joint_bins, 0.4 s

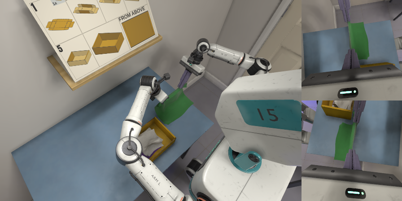R joints 86 63 -76 91 -71 86 -56, 487 -278 127, 3 42 -91, 100 -8 0, 2. L joints 98 2 -94 66 -67 70 -35, 500 -132 125, -4 -42 -91, -100 9 1, 2. Torso joints 291. Base. Camera 184 331 969, 36 -41 -84, -73 -68 2

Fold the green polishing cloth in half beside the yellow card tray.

119 128 126 126 124 119 123 0 121 127 125 125 124 123 125 1 128 128 128 128
